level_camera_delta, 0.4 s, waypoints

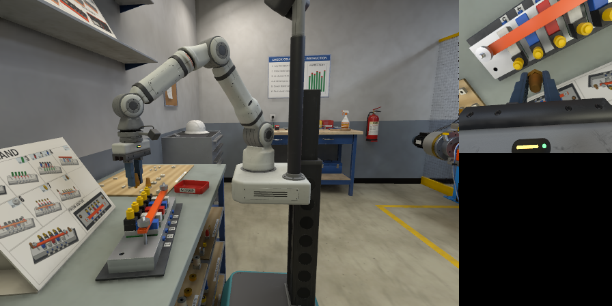R -289 208 707, 0 100 0, -31 0 -95, 23. Base. Camera 347, 0 18 98, 100 2 0

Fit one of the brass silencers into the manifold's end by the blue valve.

R519488402499448500488 B500500500
